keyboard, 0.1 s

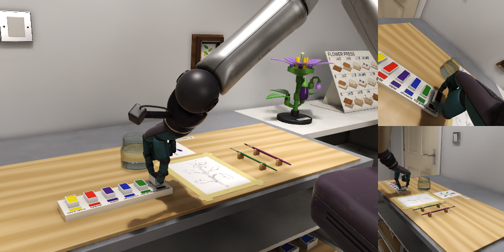R -59 312 681, -2 100 4, -55 -4 84, 14, tips 15 26 124, 15 67 125, 7 45 63, -10 42 56, -22 42 51. Base. Camera 359, 1 28 96, 100 -4 0

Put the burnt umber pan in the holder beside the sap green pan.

> f2 x14
